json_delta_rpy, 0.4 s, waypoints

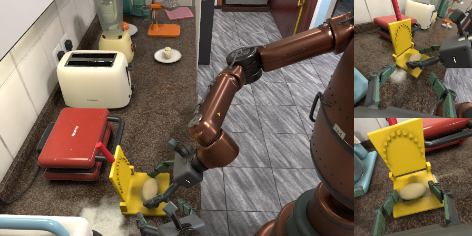R 692 102 39, 72 0 -69, 0 -100 0, 96. L 652 204 83, 38 -72 -57, -91 -42 -8, 105. Camera 594 617 798, 3 -74 -68, -100 -3 0

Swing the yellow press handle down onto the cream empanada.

{"right": {"position": {"x": -0.9, "y": -0.7, "z": 56.6}, "rotation": {"roll": -0.1, "pitch": 3.3, "yaw": 0.1}}}
